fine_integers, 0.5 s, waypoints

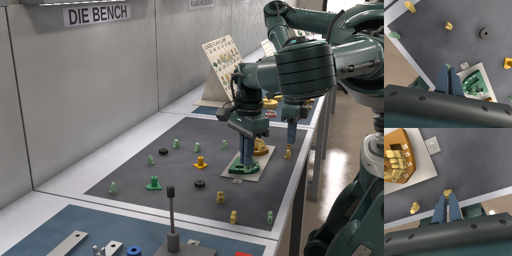R 241 -68 894, 0 0 -100, -12 -99 0, 7. L 309 267 951, 1 1 -100, 74 -68 0, 5. Base. Camera 100 1180 1355, 34 -88 -33, -93 -36 -1
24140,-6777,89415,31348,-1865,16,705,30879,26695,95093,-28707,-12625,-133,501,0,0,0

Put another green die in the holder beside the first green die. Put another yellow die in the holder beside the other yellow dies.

24085,-6821,89431,31343,-1986,53,25,31558,15393,94693,-20024,-24228,-49,0,2,-8,-1
